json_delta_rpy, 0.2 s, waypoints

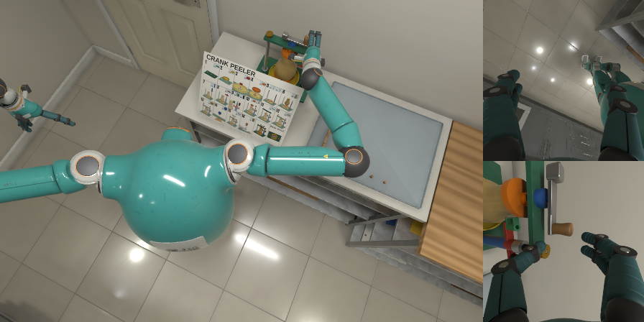R 469 -539 302, 90 -24 -37, 36 -10 93, 54, tips 0 -36 145, 12 35 146, -12 35 147. L 232 430 277, 0 0 -100, 0 -100 0, 126, tips 0 75 145, 12 -74 147, -12 -74 147. Base. Camera -230 -209 1131, 30 -3 -95, -9 -100 0

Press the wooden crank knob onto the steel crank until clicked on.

{"right": {"position": {"x": -0.6, "y": -0.6, "z": -4.1}, "rotation": {"roll": -0.9, "pitch": -4.9, "yaw": 8.0}, "thumb": {"thumb_x": 0.0, "thumb_y": 0.1, "thumb_z": -0.1}, "index": {"index_x": 0.0, "index_y": 0.1, "index_z": -0.1}, "middle": {"middle_x": 0.0, "middle_y": 0.4, "middle_z": -0.2}}, "left": {"position": {"x": 0.2, "y": 0.0, "z": -0.2}}, "base": {"forward": -0.1, "left": -0.1, "turn_left": 0.0}}
